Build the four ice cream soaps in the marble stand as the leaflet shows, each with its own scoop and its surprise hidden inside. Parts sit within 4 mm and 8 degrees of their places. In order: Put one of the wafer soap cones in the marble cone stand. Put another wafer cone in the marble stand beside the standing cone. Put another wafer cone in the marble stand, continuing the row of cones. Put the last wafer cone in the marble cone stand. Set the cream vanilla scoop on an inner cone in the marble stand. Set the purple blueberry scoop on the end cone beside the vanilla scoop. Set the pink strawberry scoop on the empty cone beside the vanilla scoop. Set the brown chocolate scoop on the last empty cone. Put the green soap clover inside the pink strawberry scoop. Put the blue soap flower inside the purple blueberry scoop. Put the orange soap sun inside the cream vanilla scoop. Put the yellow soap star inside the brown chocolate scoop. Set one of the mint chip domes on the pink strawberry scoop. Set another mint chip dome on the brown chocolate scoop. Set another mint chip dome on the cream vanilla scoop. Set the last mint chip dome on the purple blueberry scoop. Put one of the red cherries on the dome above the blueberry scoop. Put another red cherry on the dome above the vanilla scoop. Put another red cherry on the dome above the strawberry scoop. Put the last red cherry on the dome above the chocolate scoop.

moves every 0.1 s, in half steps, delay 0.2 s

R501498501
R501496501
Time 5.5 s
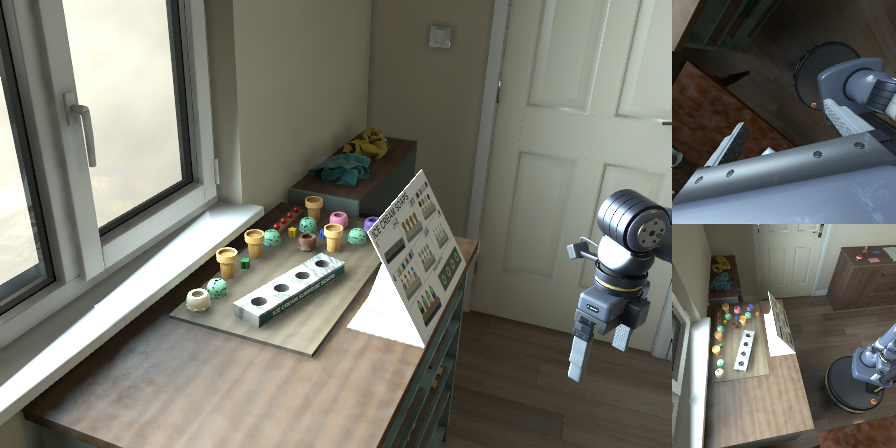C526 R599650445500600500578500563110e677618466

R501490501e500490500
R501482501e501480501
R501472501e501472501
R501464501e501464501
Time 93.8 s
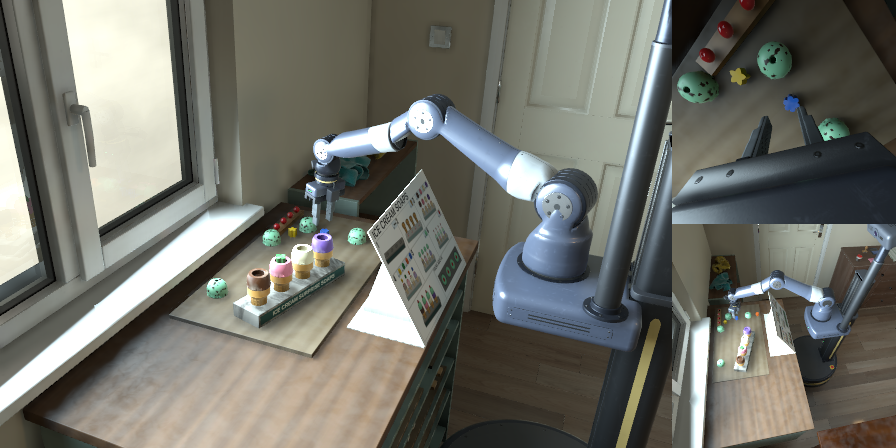C526 R494708681494600508577500563039e559613630

hold
hold
R504516499500502500500
R504534499500504500500
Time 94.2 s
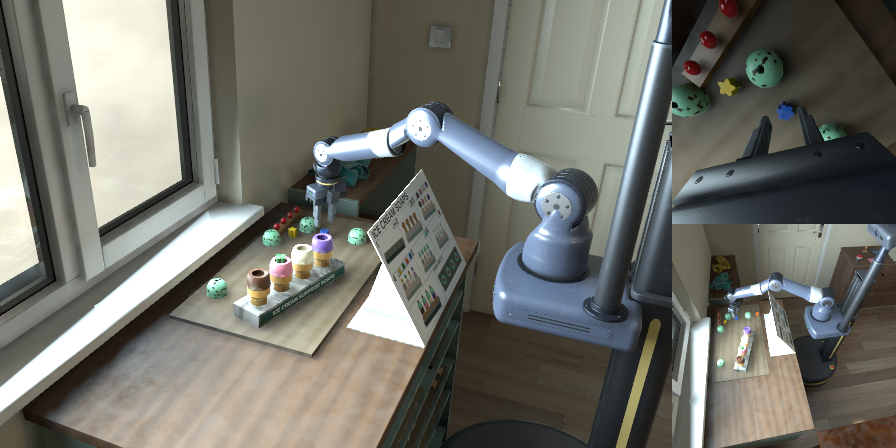C526 R494711683495600506580500561039e559616632

R504538499500504500500
R502526499
R502512499
hold
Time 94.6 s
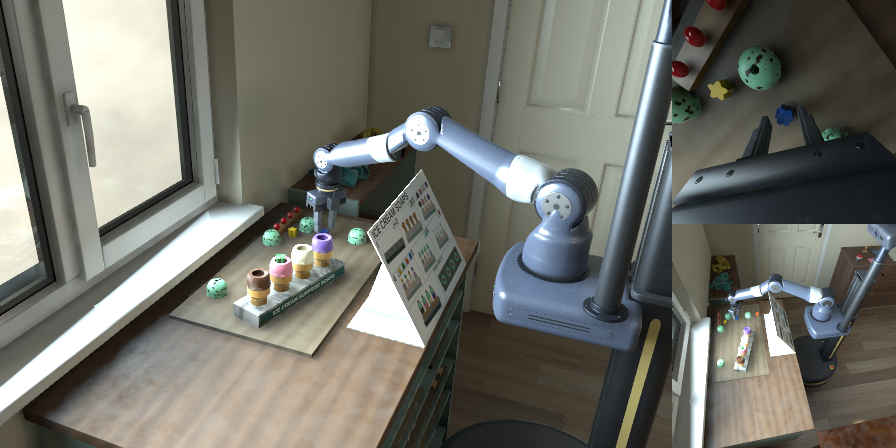C526 R495716683495600507581500559039e558620632

hold
R502498499500500500481
hold
hold
hold
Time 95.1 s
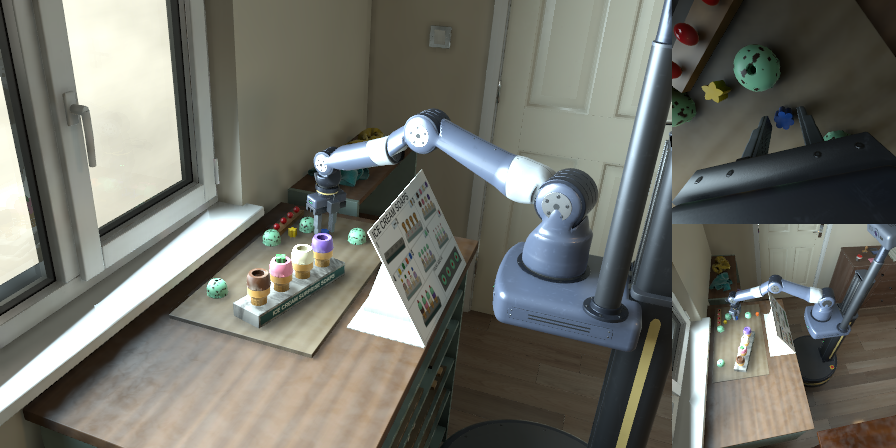C526 R495718683495600507581500559038e558621633

hold
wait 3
R501474496500498500507
R502448487500492500500
R500430466500482500500
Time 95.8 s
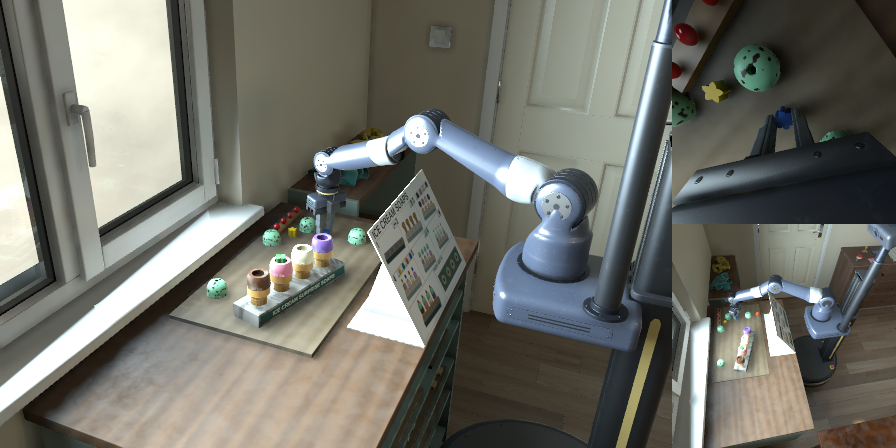C526 R495718683495600507581500559024e558621633

R501424444500474500500
R501426427500470500500
R502434416500468500500
R500444413500466500500
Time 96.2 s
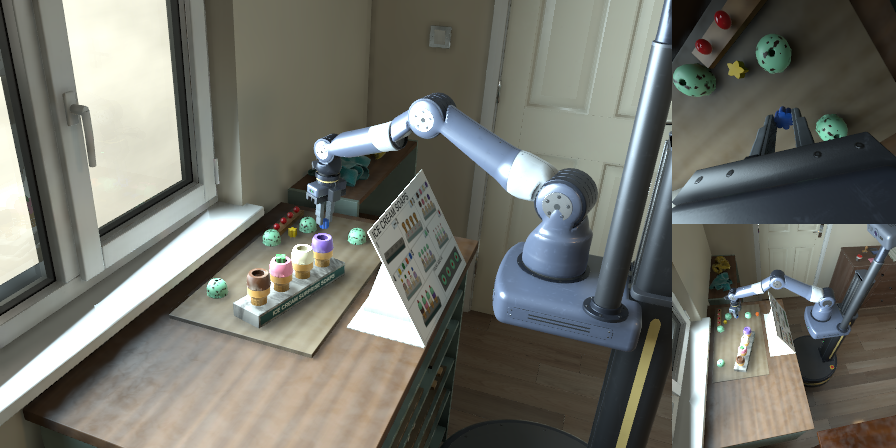C526 R494705676494600506573500568024e560608628

R501448408500466500500
R502454406499466498500
R501458404499464498500
R499466404500464500500
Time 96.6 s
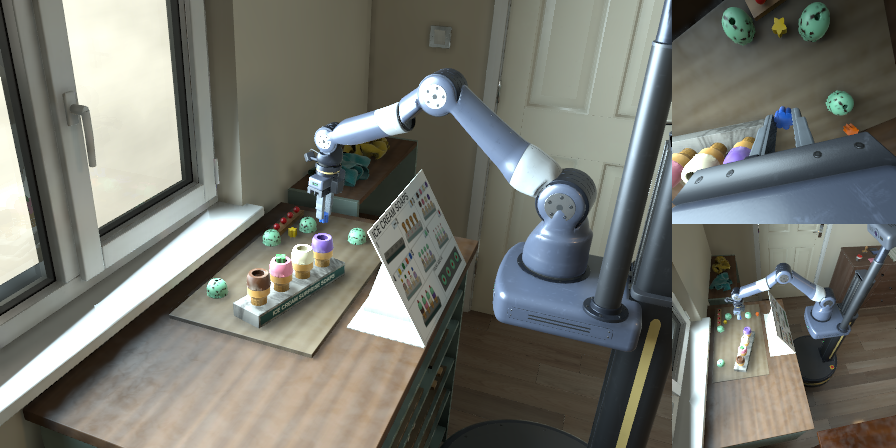C526 R494693660492600505556500583024e563591617

R500472406498466501500
R502484418498470501500
R501498434500476500500
R501512461500486500500
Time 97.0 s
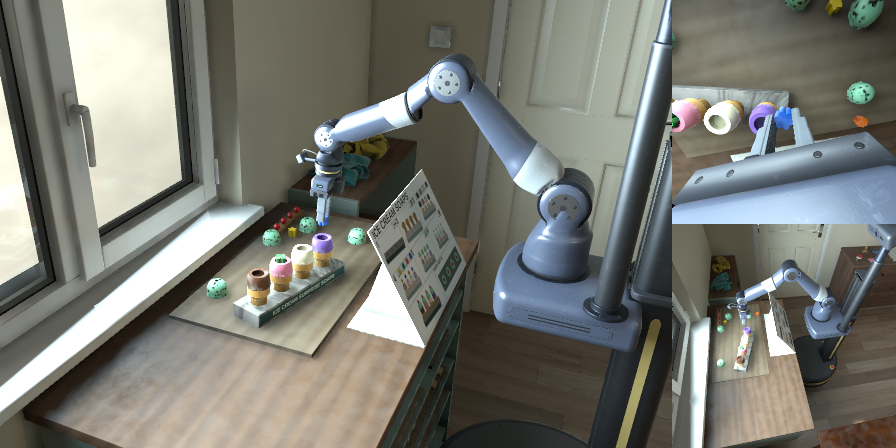C526 R493684636492600503529500596024e566582606

R502518487
hold
R503504501500500500500
hold
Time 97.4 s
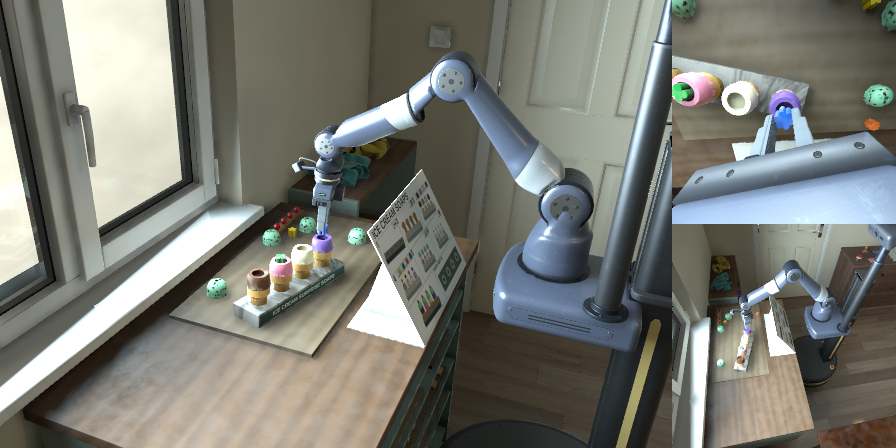C526 R493686627491600502518500598024e565580602

hold
R503502501
R501508502
R503518501
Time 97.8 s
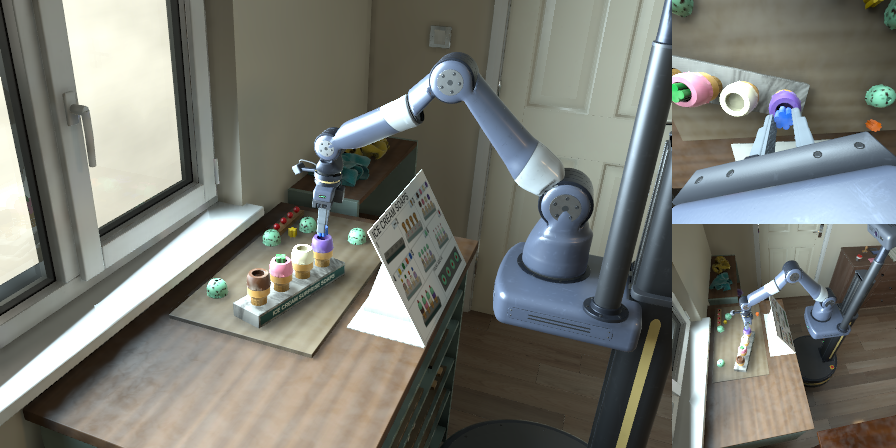C526 R493687627492600502518500598024e565581602

R502522499
R502516499
R502508499
R503504501
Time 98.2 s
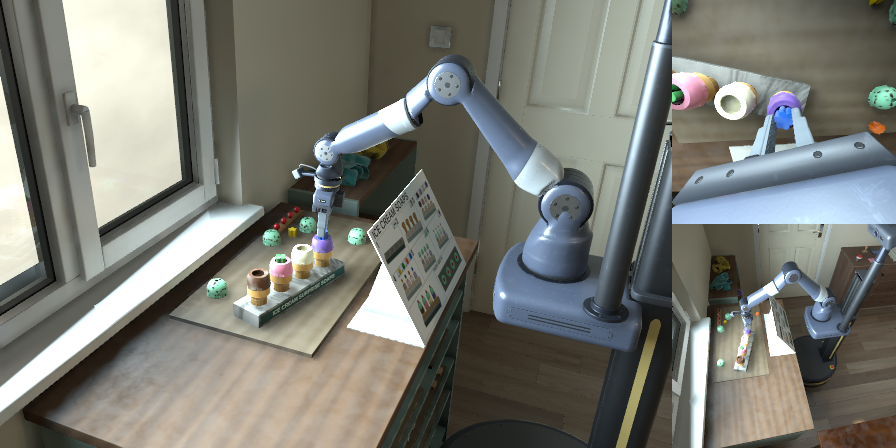C526 R493691627492600502518500598024e564582602

hold
hold
hold
hold
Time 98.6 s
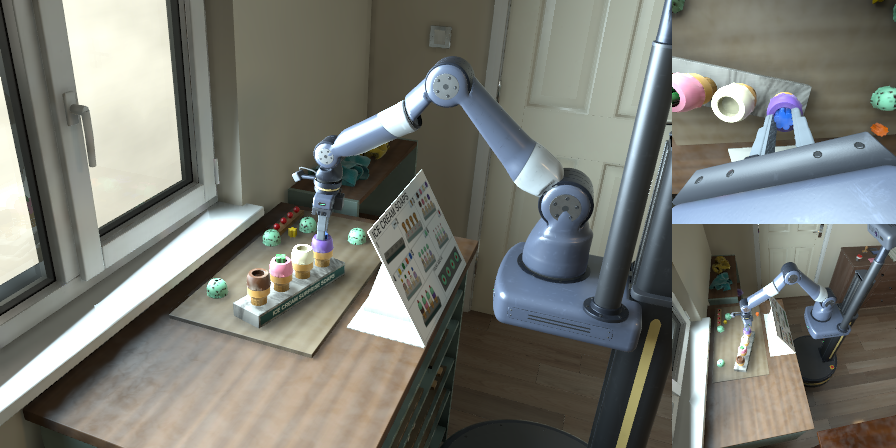C526 R493692627492600502518500598024e563583603

hold
hold
hold
R503500501500500500514
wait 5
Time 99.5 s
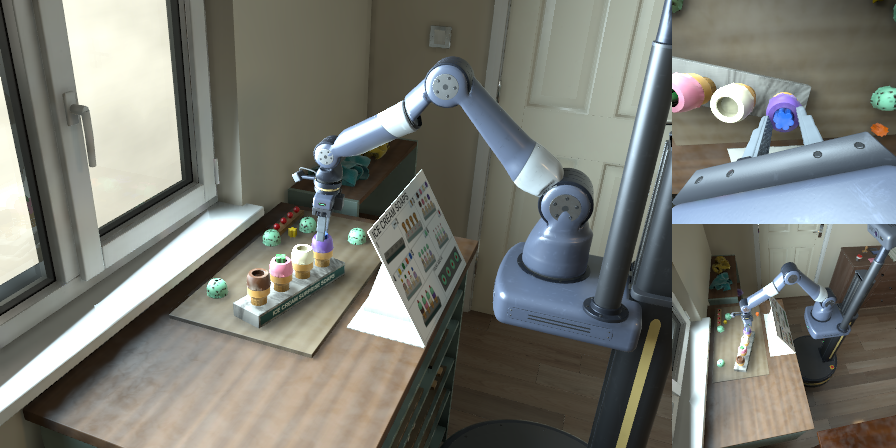C526 R493692627492600502518500598038e563583603

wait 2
R502480499
R504464501501504502500
R509464507501514504500
R517474517501524504500
R523486523499530504500
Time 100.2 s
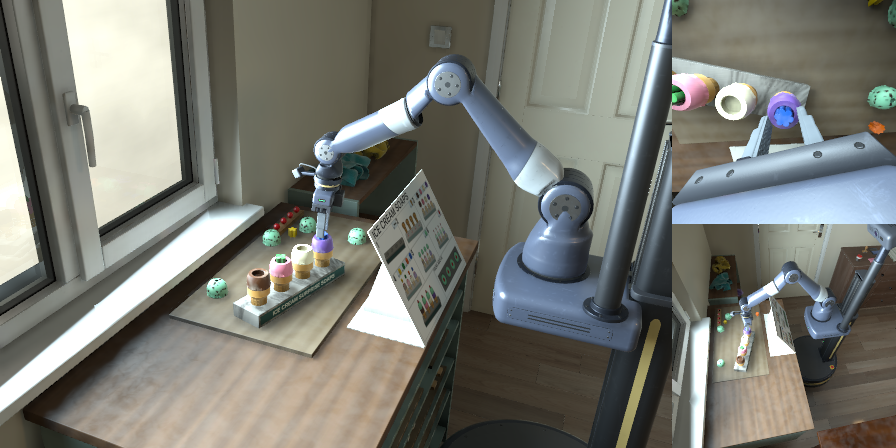C526 R493690627491600502518500598038e565581602

R527494527500534506500
R527500528502536506500
R527502528504536505500
R527506528504538505500
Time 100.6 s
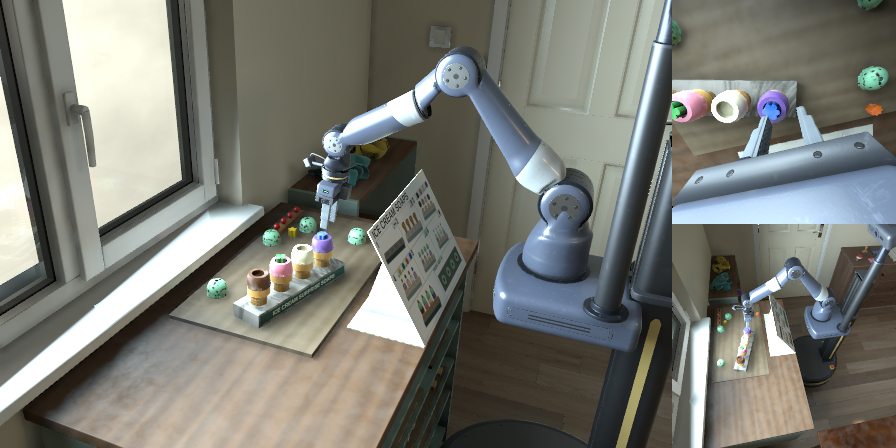C526 R497685631489599504537500593038e569577603

R527508528504538505500
R527508528504536505500
R527508528504536505500
R529510528504536505500
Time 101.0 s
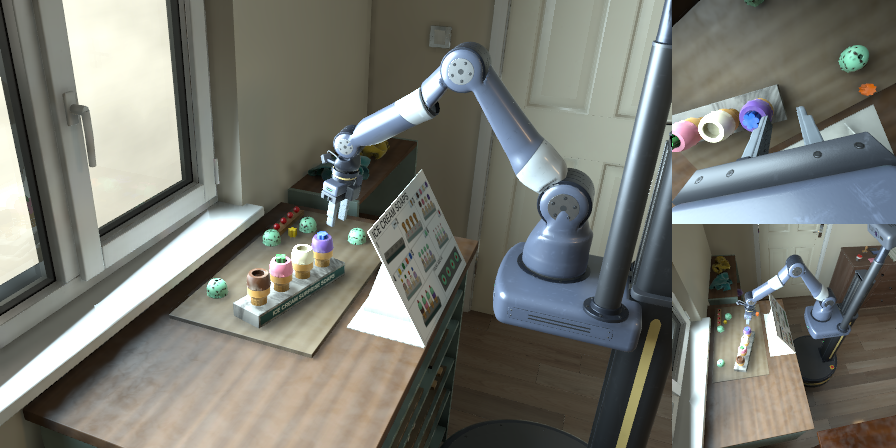C526 R503687638487599511564500577038e572575604

R529512528506536504500
R527512528505536502500
R527512528505536502500
R530512530505536502500
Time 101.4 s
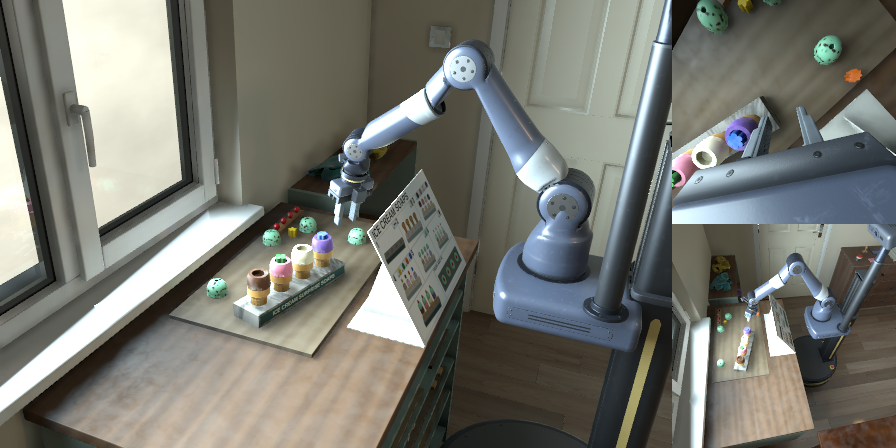C526 R509689644488598518583500556038e573574606

R529512528505536502500
R529514528505536502500
R529514528507536502503
R529514528507536502500
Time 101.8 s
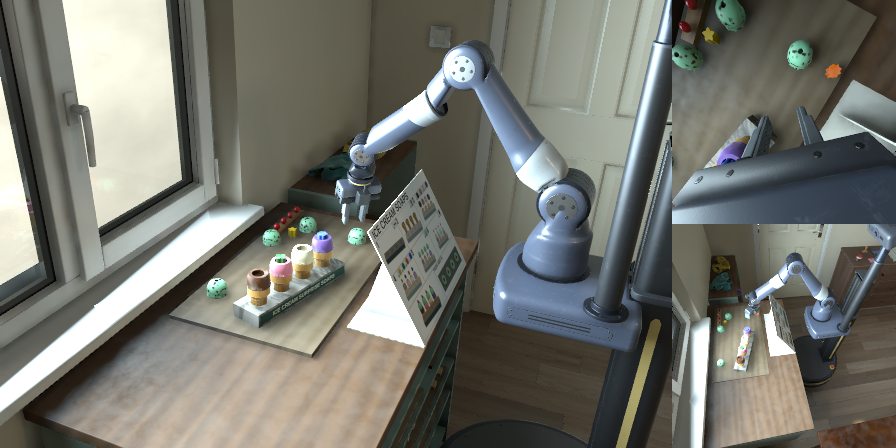C526 R515692651492597524595500531038e573575608

R529516526506536500500
R529516526506536500500
R529516528506536500500
R529516528506536500500
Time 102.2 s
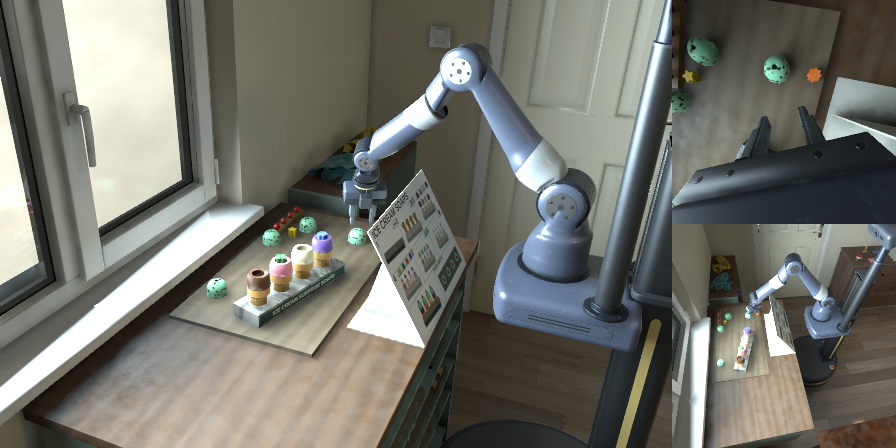C526 R520695656498595530600500508041e572577610

R529516526506536500500
R530518525506538500500
R530518525506538498500
R530520525506536498500
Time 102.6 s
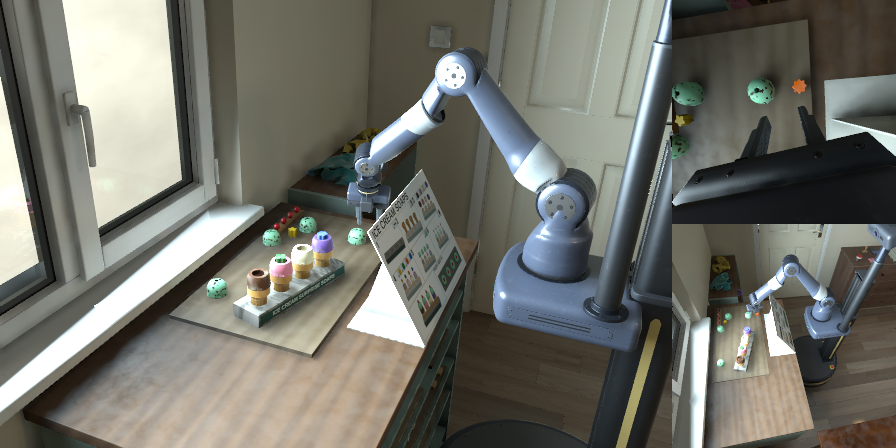C526 R527700663508594534597500477041e571580614

R530520523506536498500
R529522521505536496500
R526524520505534496500
R521522516504526499500
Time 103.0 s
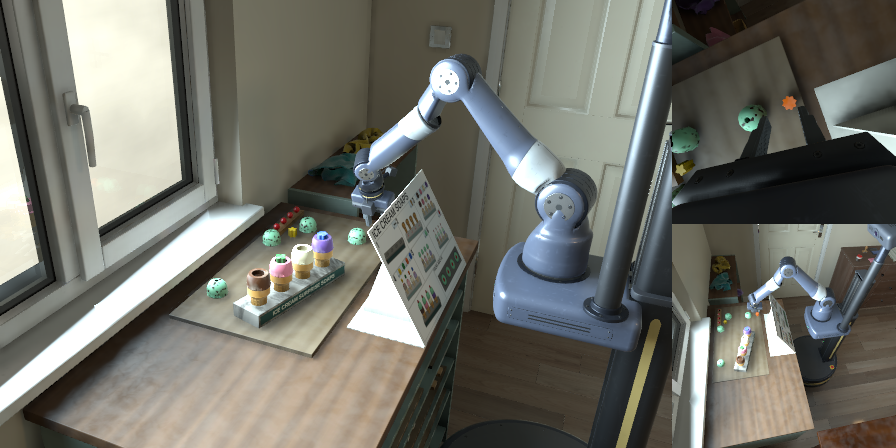C526 R533705668519592534587500450041e569585618

R514518510504518499500
R506508504502510499500
R503502501
hold
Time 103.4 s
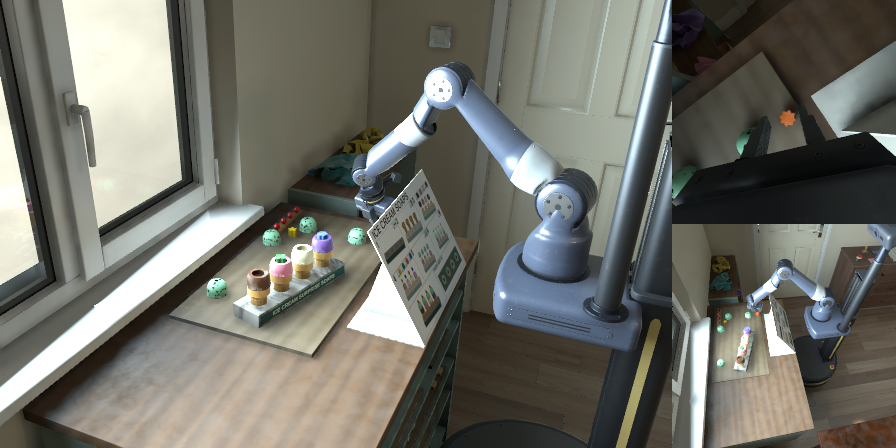C526 R537709671527591532575500434041e566590622

hold
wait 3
R501498497
hold
hold
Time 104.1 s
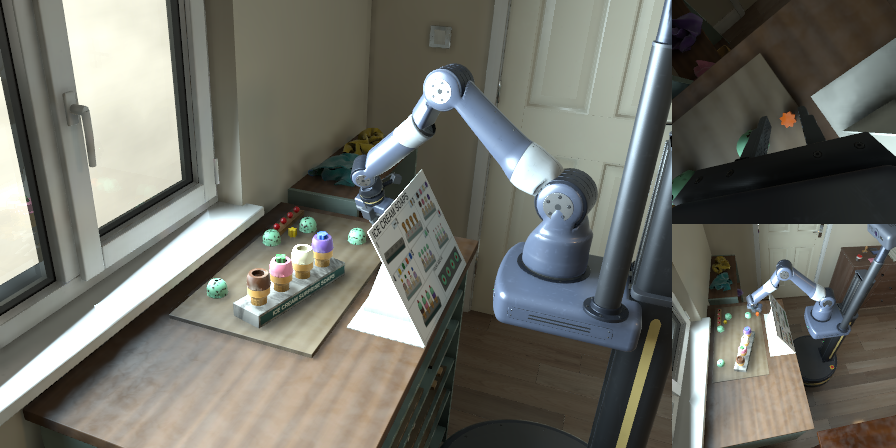C526 R538710672528591531574500432041e566591622

hold
R503518501500506500500
R503534501500512500500
R503534501
R504524499500504500500
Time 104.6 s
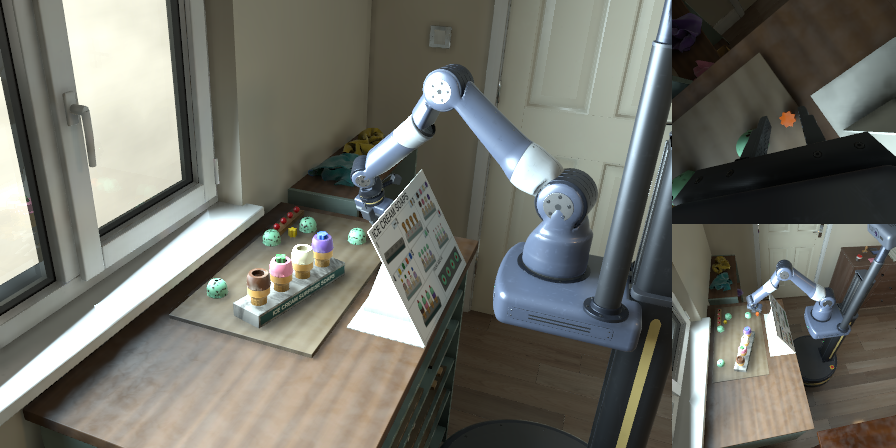C526 R538711672529591531572500431041e566592622

R504512499
hold
hold
R502500499500500500480
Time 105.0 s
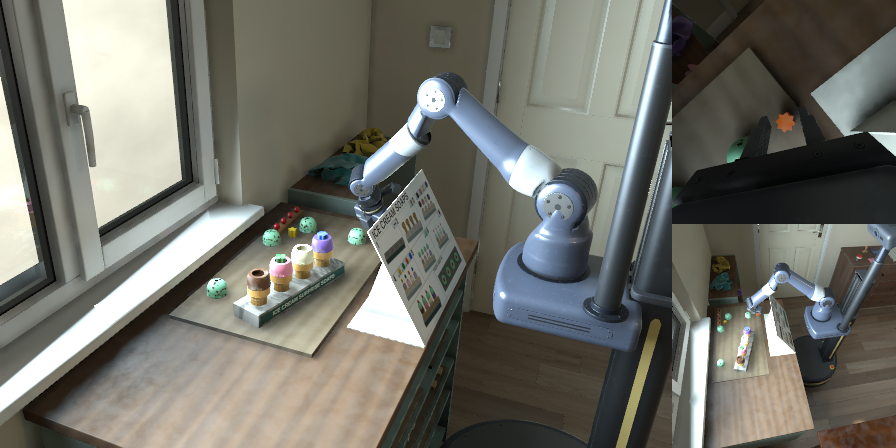C526 R538717672531591529569500428041e564597624

hold
hold
hold
hold
hold
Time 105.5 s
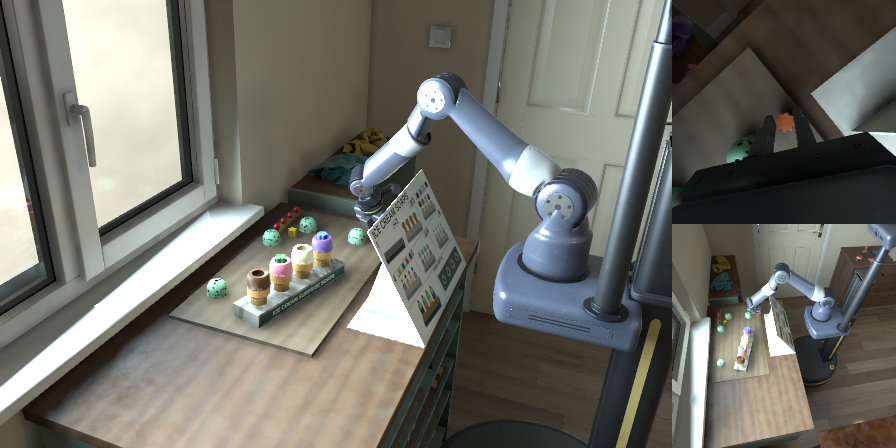C526 R538717672531591529569500428025e563597624

R500498500500500500496
hold
R502498499
hold
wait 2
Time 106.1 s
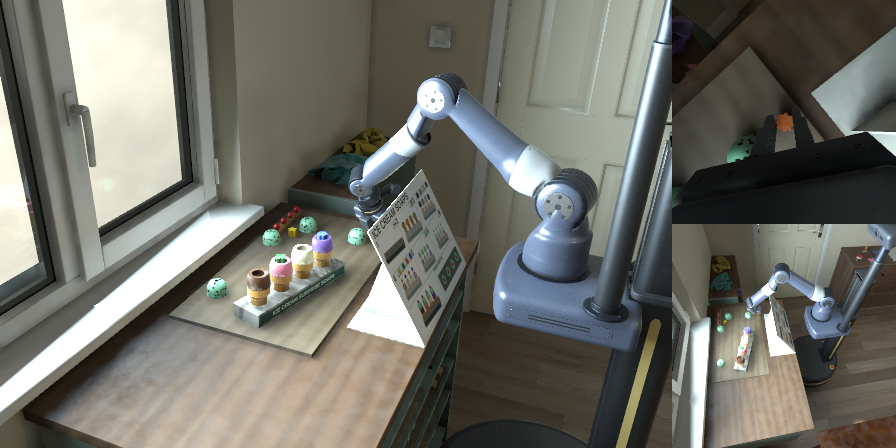C526 R538717672531591529569500428025e563597624

hold
R499472498500494500500
R496446495500484500500
R489434487501474502500
R479436478500468500500
R471440472500464500500
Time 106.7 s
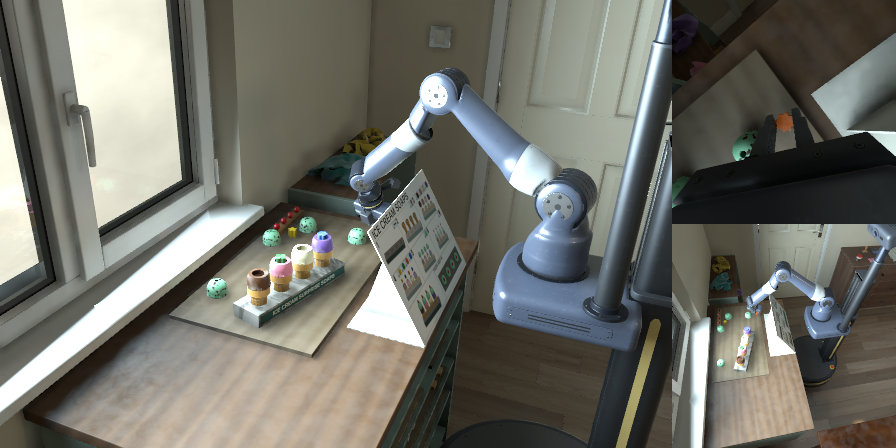C526 R537712671529591531573500432025e565592622

R469450469500462500500
R466456465500462500500
R466460464500462500500
R466466464500462500500
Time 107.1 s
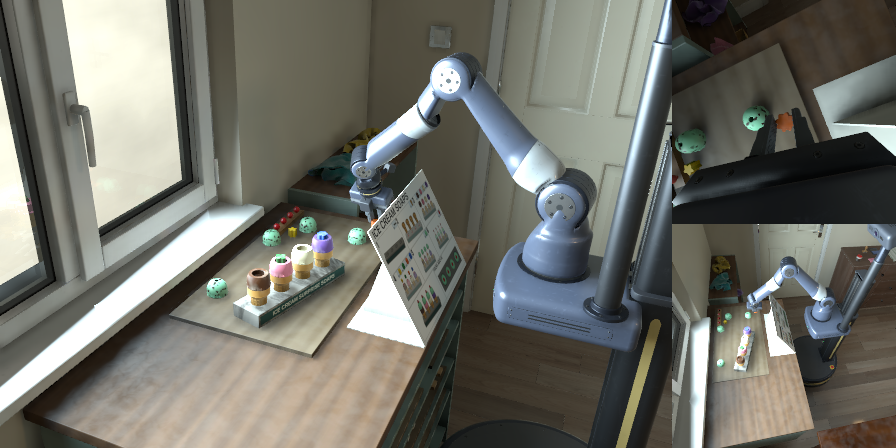C526 R531699666519591538589500454025e569582614

R464468464500462500500
R463472462500462500500
R463474462498464501500
R463476462498464501500
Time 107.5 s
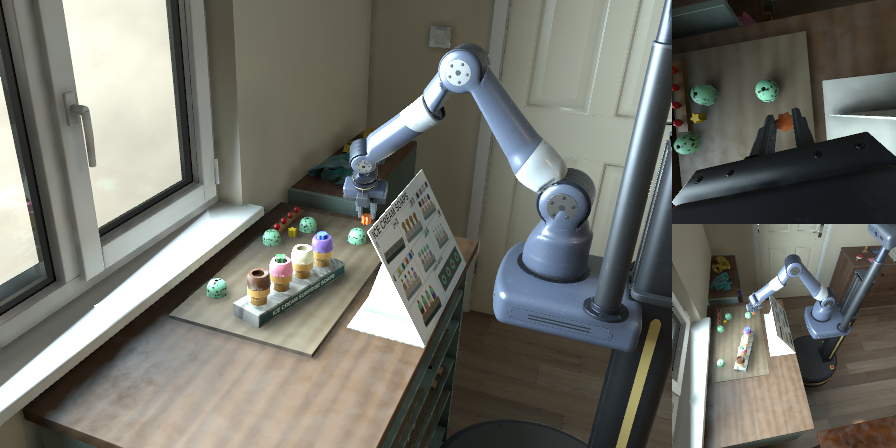C526 R523691658508590542598500481025e572576607

R465478462500462500500
R464480460500462500500
R462480459500462500500
R462482459500462500500
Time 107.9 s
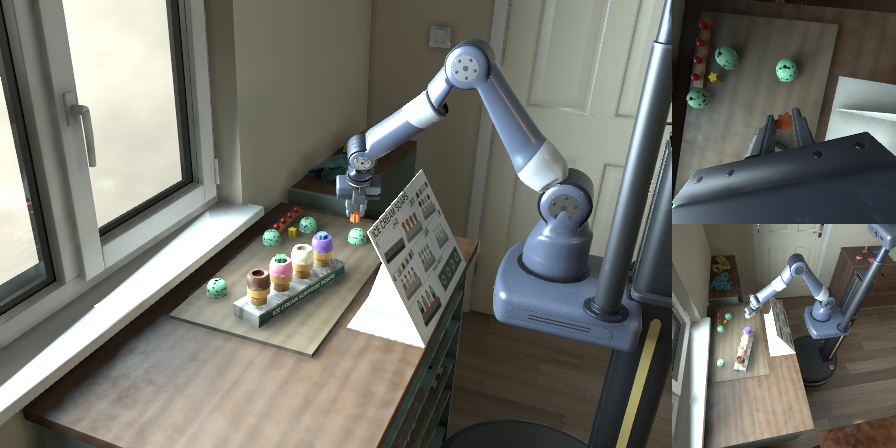C526 R514686650496591542600500510025e573573602

R462484459500462500500
R462486460498464501500
R462486459498464501500
R461486457501462502500
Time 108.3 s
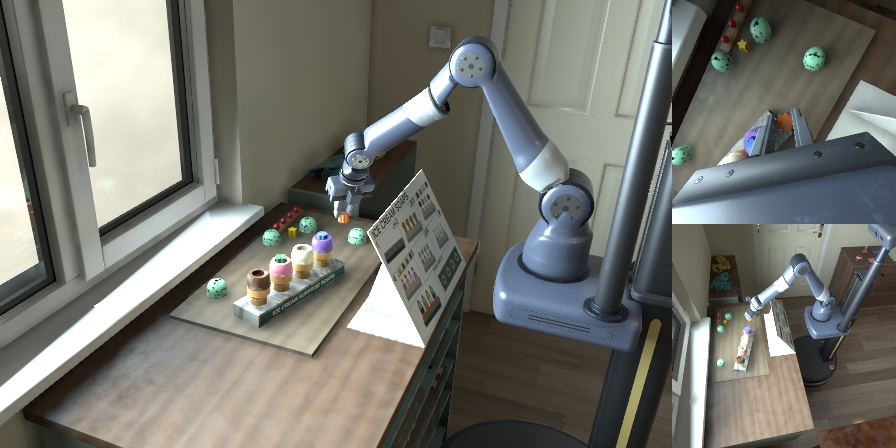C526 R505682640484591539592499538025e574571597

R463490458501462502500
R463492458500462500500
R463492458500462500500
R463494456498462501500
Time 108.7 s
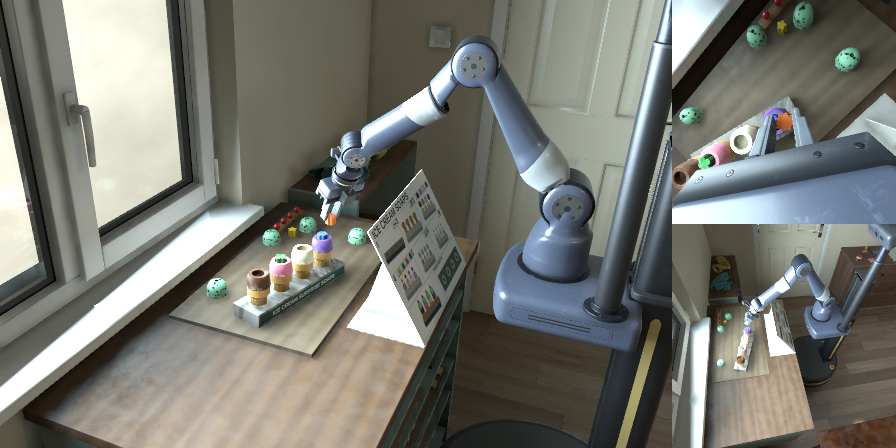C526 R496680631473590533578500562025e574570594

R463498458498462501500
R463502458500462500500
R463506458500464500500
R469514460500466500500
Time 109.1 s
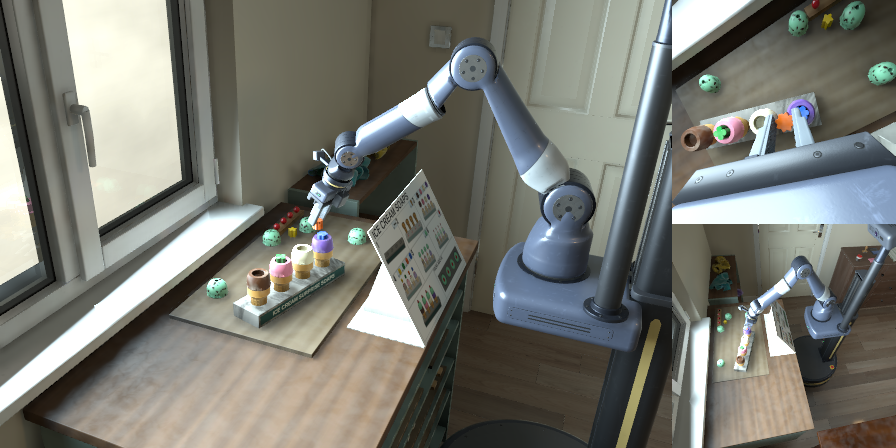C526 R488679622465591524557500582025e572571592

R476522468500470500500
R487526481499480503500
R495524493
R503514501500498500500
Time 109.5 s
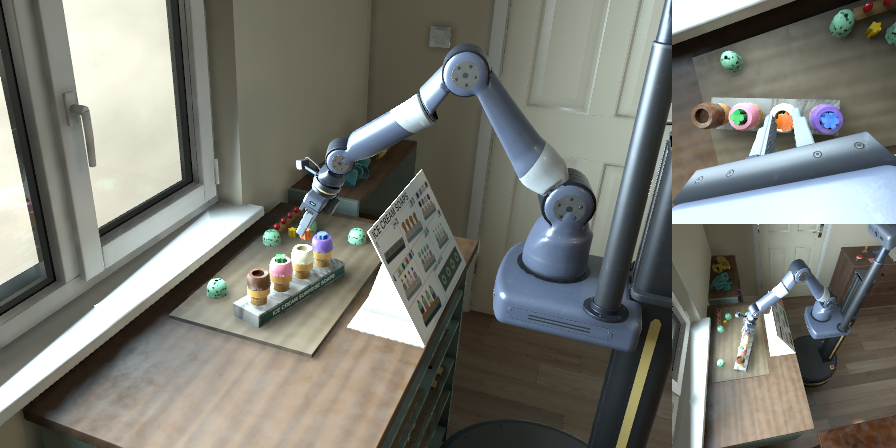C526 R481682614461591516537499593025e568575591

hold
hold
hold
hold
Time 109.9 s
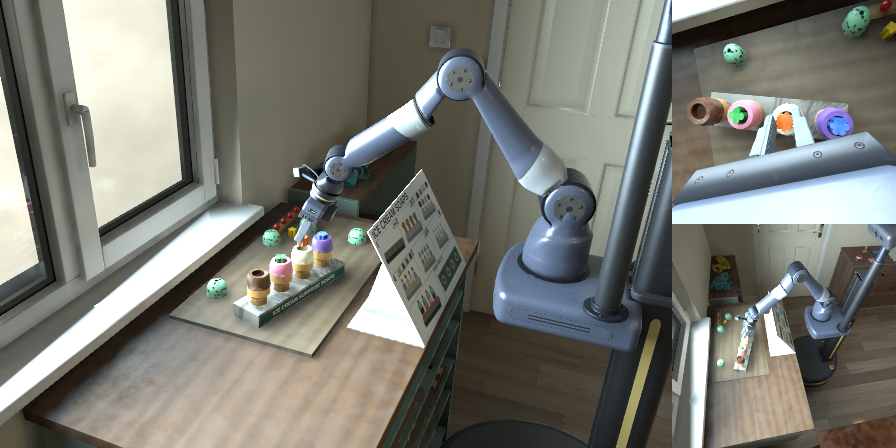C526 R480686612460591513530500595025e566576592

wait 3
R502504499
R501510497
R503518497
R504522499
R503518501
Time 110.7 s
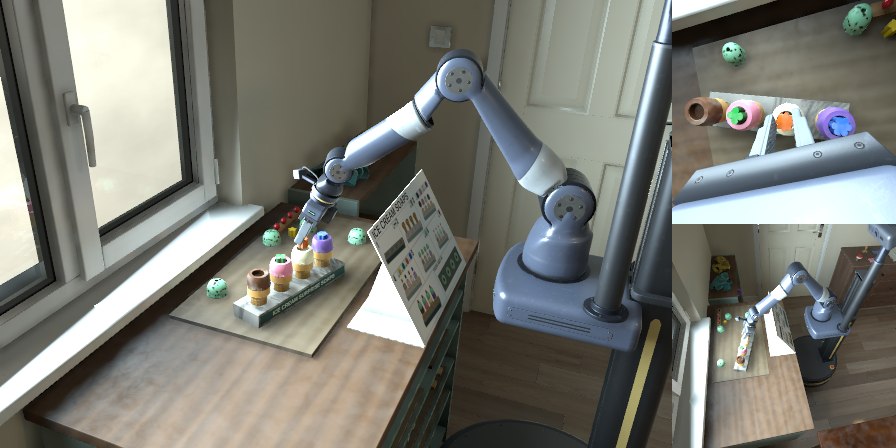C526 R479688612460591513531500595025e566577592

R501510502
hold
hold
hold
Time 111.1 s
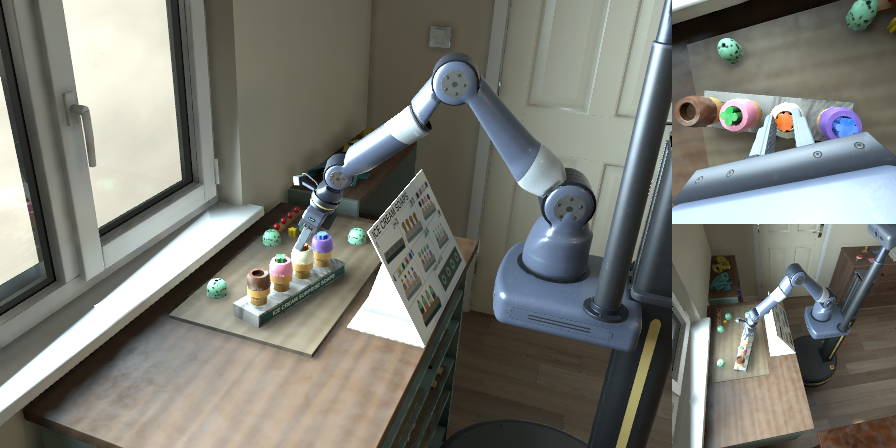C526 R479692612460591513530500595025e564579592

R502498499500500500514
hold
hold
hold
hold
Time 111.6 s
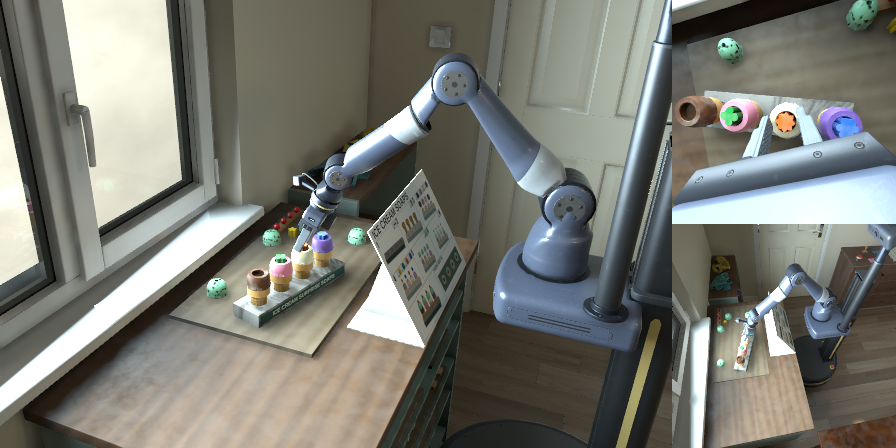C526 R479692612460591513530500595039e564579592

hold
R503478503
R503460508
R499462532500504500500
R492478560500508500500
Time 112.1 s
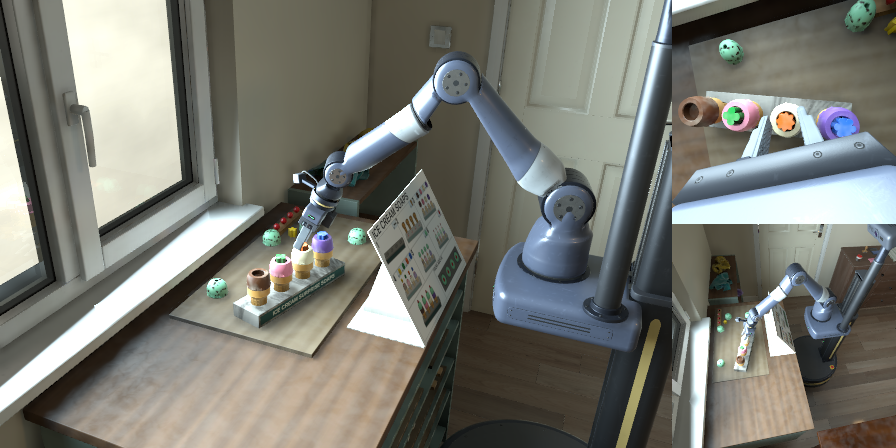C526 R479689612460591513530500595039e565578592

R489496583500512500500
R488508596500514500500
R487518598500514500500
R486524597501512502500
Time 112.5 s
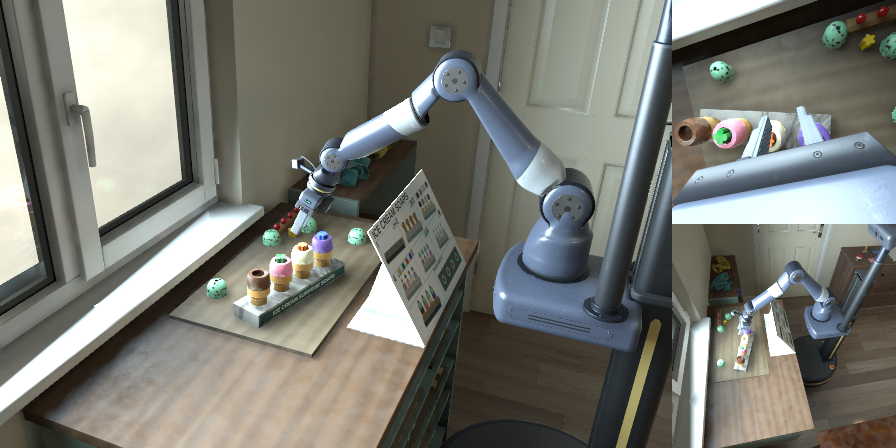C526 R477685626461591516537500593039e566578597

R487528598501512502500
R489528598500514500500
R488530596500514500500
R487534594501512502500
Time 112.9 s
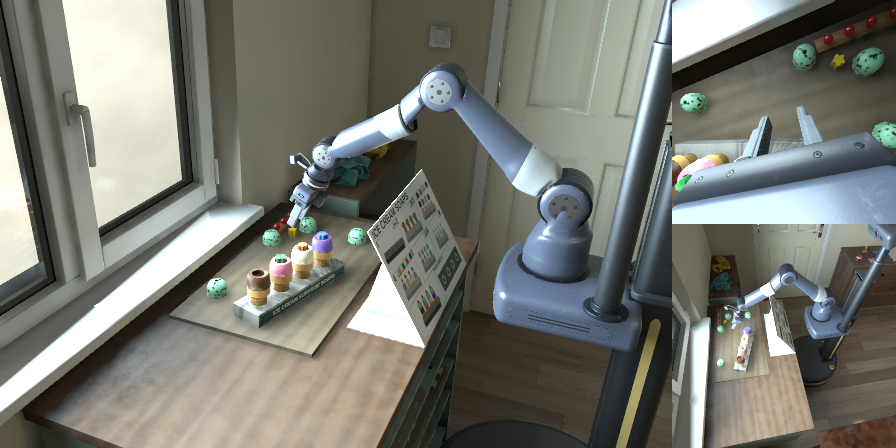C526 R474691648463591519546500589039e561587607

R487536592503512501500
R486538590502512499500
R487540588500512500500
R489542583501512502500
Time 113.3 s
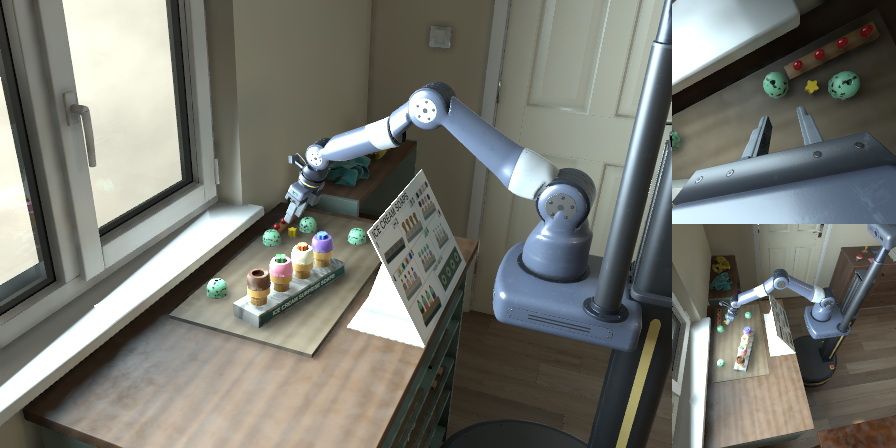C526 R471699669465591523554500584039e557601618

R494538560501510502500
R497530537
R498514518
hold
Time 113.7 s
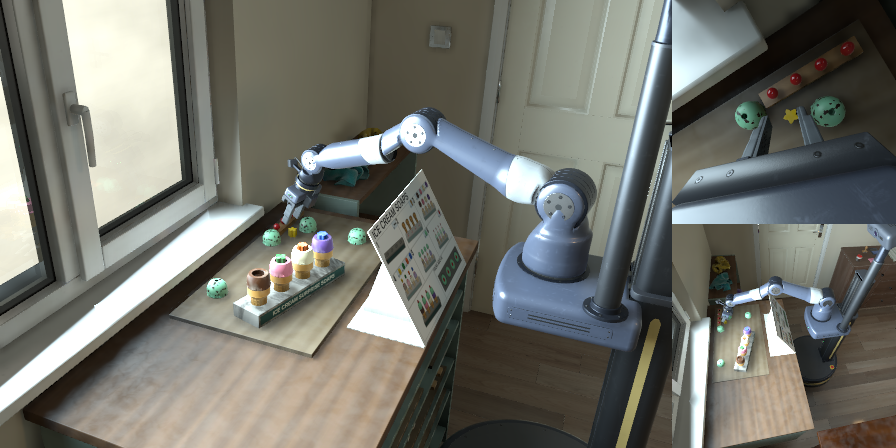C526 R470708683467591525560500580039e555619626

R502498499
R502498499500502500500
hold
hold
hold
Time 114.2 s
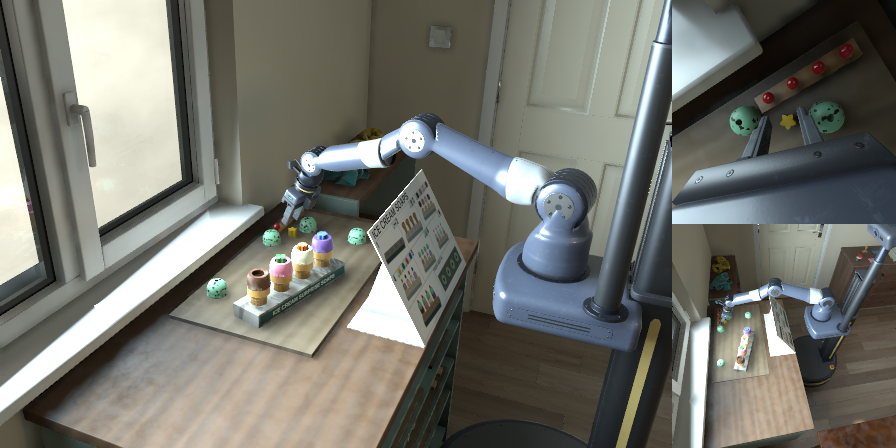C526 R469710686467591525561500579039e554622628

hold
R503516497501492502500
R504534494501484502500
R505536496500488500500
R504526499
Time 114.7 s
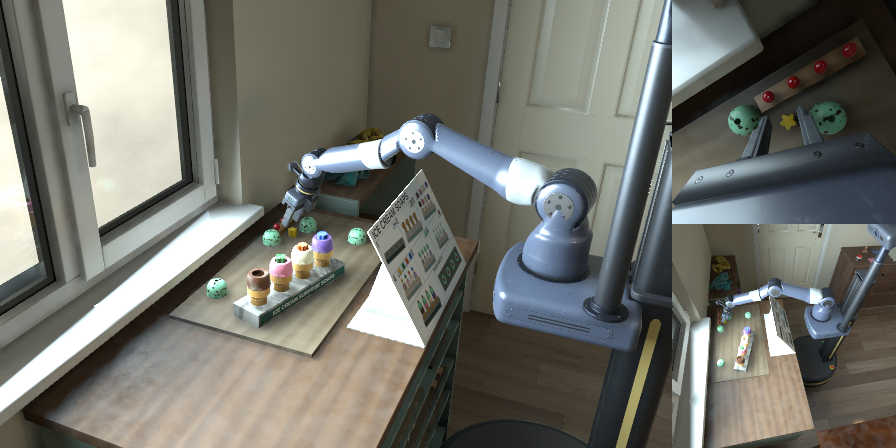C526 R469712685465591524558500582039e554623628

R502514499500498500500
hold
hold
R502498499500500500482
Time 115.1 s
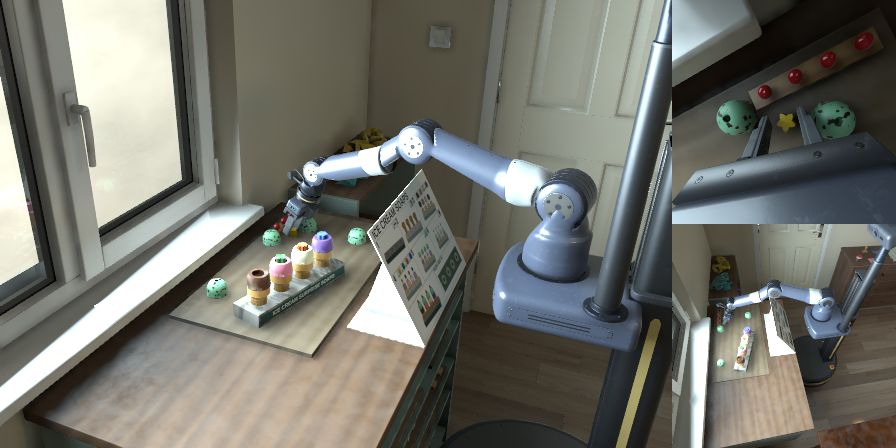C526 R470718685464591523554500584039e554626629

hold
hold
hold
hold
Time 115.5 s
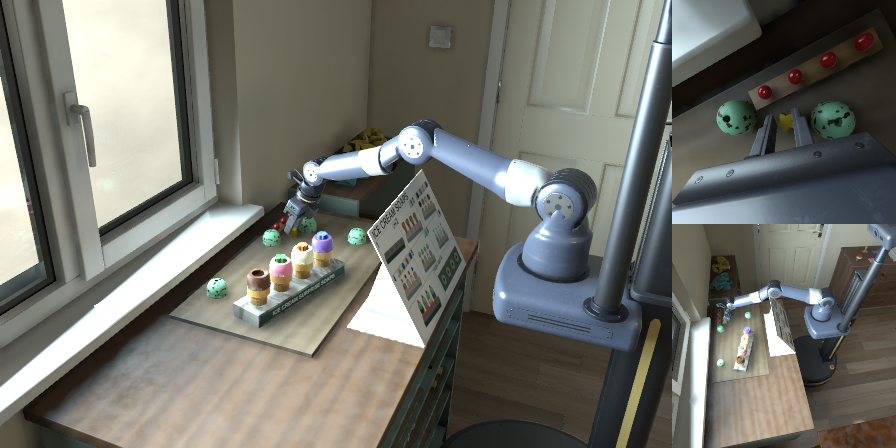C526 R470717685464591523554500584024e554627629

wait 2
R501472491500498500500
R500444477500496500500
R496430448500492500500
R493432422500490500500
R489440404500488500500
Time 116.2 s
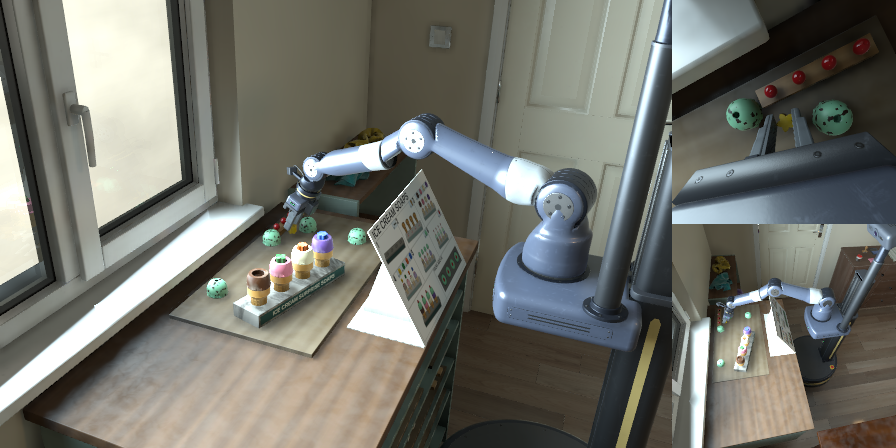C526 R469712683464591522553500585024e555621627

R488446398500486500500
R488454398500486500500
R488458396500486500500
R489462393499486498500
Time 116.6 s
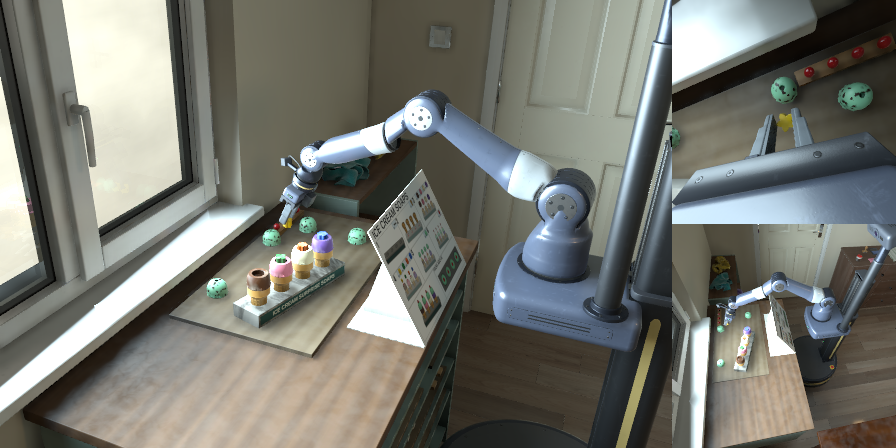C526 R467699663462590519545500589024e555604617

R489464393499486498500
R489466393500486500500
R488468391498486501500
R488470390498486501500
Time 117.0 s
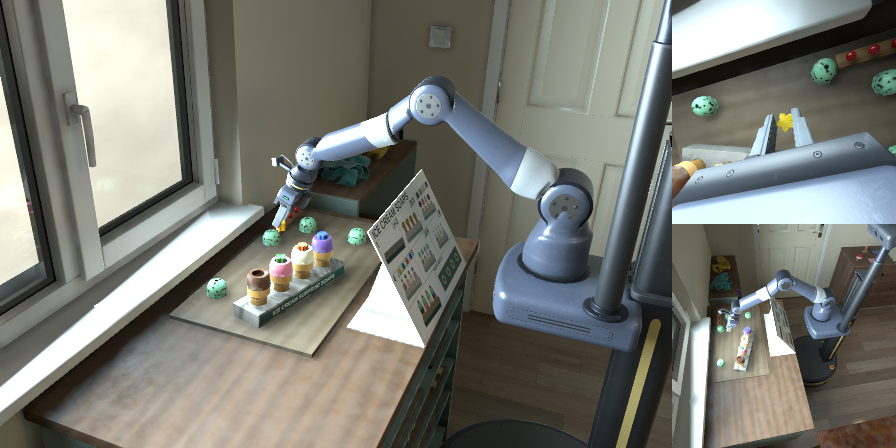C526 R463690640461591515536499593024e556594605

R486474390500486500500
R488478391500486500500
R488478390500486500500
R488484390500486500500
